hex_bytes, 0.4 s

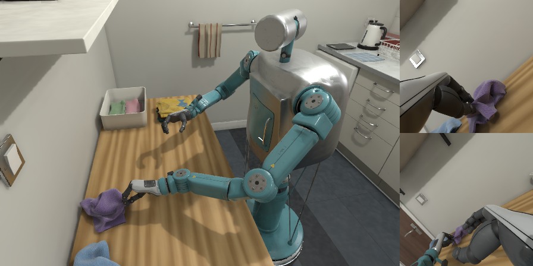R -110 591 895, -2 18 -98, -100 0 2, 44, tips 15 17 124, 21 76 126, 4 77 125. L -267 714 608, -68 72 -17, 70 70 17, 0, tips 16 -38 126, 22 -52 126, 5 -40 120. Base. Camera 772, 0 56 83, 100 0 0

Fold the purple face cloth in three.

8008008008008008008A980080080080080080080080080080779F7777B77E17E2FFF800800800800800800800800800800800800
